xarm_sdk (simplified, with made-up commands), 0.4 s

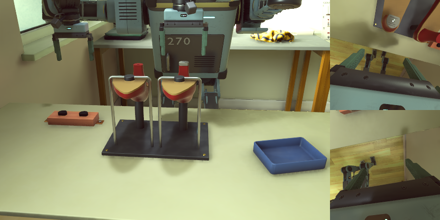R 310 -425 160, 0 0 -100, 0 -100 0, 110. L 467 -28 220, 0 0 -100, 0 -100 0, 110. Base. Camera 1387 -18 436, -91 -7 -41, -7 100 -1
right.set_servo_cartesian([310.4, -424.6, 159.9, 180.0, 0.0, 0.0])
right.set_gripper_position(850)
left.set_servo_cartesian([466.9, -28.5, 219.7, 180.0, 0.0, 0.1])
left.set_gripper_position(850)
base.move(0.0, 0.0, 0.0)

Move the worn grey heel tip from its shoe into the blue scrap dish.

right.set_servo_cartesian([310.1, -424.7, 159.9, 180.0, 0.0, 0.0])
left.set_servo_cartesian([509.5, -26.6, 229.4, 180.0, 0.0, -1.2])
left.set_gripper_position(399)
base.move(0.2, 0.2, 0.0)
